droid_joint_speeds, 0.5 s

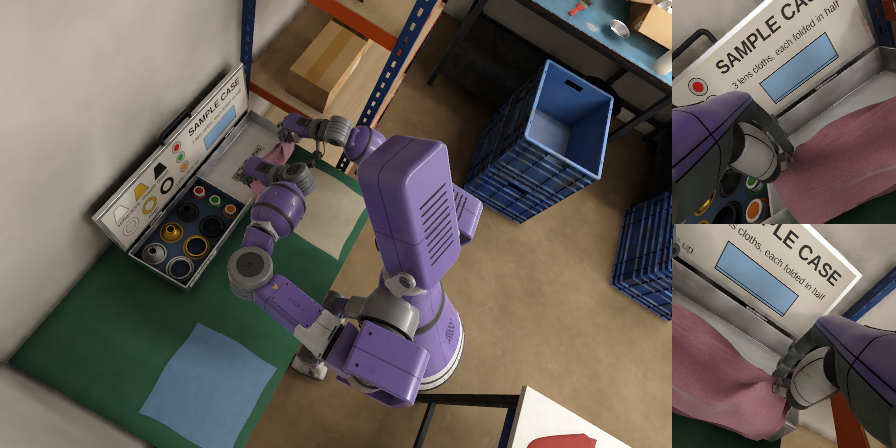R joints 29 48 3 117 32 -69 23, 513 -360 101, 21 -5 -98, 97 -8 21, 0, tips 17 44 122, 22 57 126, 5 57 125, -12 50 122. L joints 105 -6 -97 84 -149 83 -87, 527 -179 107, 20 -1 -98, -98 8 -20, 0, tips 17 -49 120, 22 -62 125, 4 -53 124, -12 -56 122. Torso joints 441. Base. Camera 286 356 1175, -4 -45 -89, -87 -42 25

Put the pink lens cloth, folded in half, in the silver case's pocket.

[0.24, -0.07, -0.18, -0.24, -0.04, 0.03, -0.07, 1.00, 0.000, 0.000, 0.000, 0.000, 0.000, 0.000, 0.000, 0.000, 0.000, 0.000, 0.000, 0.000, -0.02, -0.04, -0.02, -0.27, 0.00, -0.20, -0.10, 1.00, 0.000, 0.000, 0.000, 0.000, 0.000, 0.000, 0.000, 0.000, 0.000, 0.000, 0.000, 0.000, 0.000, 0.000, 0.000, 0.000]
